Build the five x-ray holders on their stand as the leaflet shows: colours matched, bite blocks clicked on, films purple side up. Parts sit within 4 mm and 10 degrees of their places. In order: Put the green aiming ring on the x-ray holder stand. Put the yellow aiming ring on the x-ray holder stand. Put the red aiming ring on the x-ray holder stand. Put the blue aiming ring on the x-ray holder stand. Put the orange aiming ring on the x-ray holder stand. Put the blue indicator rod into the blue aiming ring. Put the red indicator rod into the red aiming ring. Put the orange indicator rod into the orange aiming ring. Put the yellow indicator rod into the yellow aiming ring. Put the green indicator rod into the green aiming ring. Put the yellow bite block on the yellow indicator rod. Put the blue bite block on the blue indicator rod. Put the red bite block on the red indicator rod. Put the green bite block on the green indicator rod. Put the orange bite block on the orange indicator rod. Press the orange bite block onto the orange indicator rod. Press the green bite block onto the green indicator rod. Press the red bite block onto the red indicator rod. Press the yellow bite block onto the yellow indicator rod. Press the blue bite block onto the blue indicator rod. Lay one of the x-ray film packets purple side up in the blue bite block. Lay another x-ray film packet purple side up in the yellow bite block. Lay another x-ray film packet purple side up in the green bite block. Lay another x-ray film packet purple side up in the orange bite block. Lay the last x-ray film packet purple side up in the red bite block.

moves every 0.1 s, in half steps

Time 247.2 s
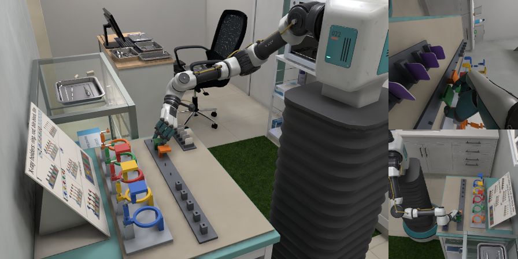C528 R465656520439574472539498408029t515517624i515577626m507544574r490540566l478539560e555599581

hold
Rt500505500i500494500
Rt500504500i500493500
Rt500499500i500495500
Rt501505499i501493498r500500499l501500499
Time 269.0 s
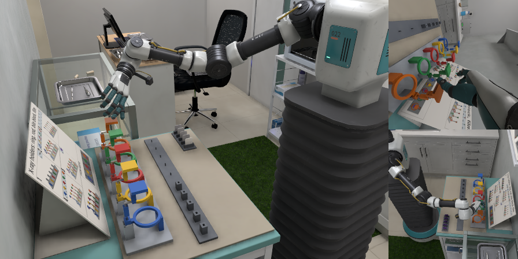C528 R425618504437570466540491409036t572570598i522630609m503612626r484584621l473556598e523588545

Rt485532476i505513488r499555482l486561492
Rt491513490i502503497m500508493r500514490l496525487
Rt498498502i495483515m500485510r500496503l500508493
Rt496481511i490452529m499440518r501467516l501490507
Rt486467514i492423524m501406489r505419504l509449511
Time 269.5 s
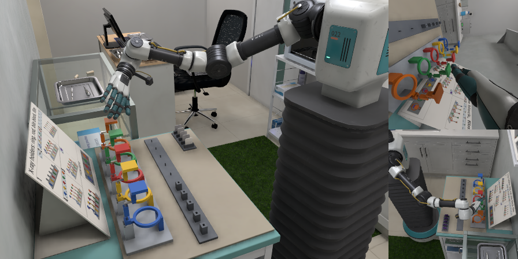C528 R425618504437570466540491409019t559600577i523631609m504637616r483635607l459617590e523588545

Rt474458505i496431510m502420456r506413468l516424486
Rt470461495i500454498m501461453r505444447l515441461
Rt480476493i501479496l511477461
Rt489487496i501494498
Rt495496498i501496499m501500497r500500496l501500494
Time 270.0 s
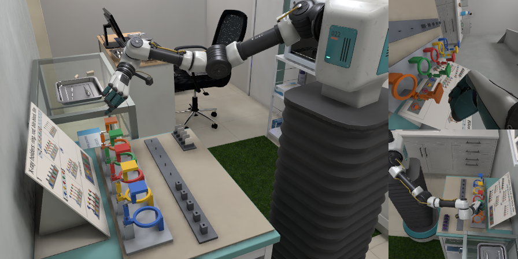C528 R425618504437570466540491409000t525547582i517551626m506544576r490541568l478539563e523588546

R504496498503500499500t497498499
R502498497507500497500m500500499
R500502496510502492500
R499506494514502490500
R498510492516502489500
